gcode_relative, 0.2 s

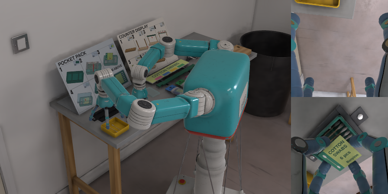R 386 121 856, 0 -1 -100, -96 30 0, 42, tips 0 -27 123, 28 0 123, 0 29 123, -28 0 123. L 432 393 960, 1 -1 -100, -85 -53 0, 126, tips 0 72 123, 72 0 123, 0 -73 123, -73 0 123. Base. Camera -299 1650 2000, 33 -77 -54, -92 -39 0

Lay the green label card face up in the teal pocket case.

T1 G91 G1 X3.3 Y-10.8 Z-0.3 A0.0 B0.0 C-1.8 S38.9
T2 G91 G1 X-0.8 Y2.5 Z-0.3
M100 (base) 0.3 -1.9 1.9
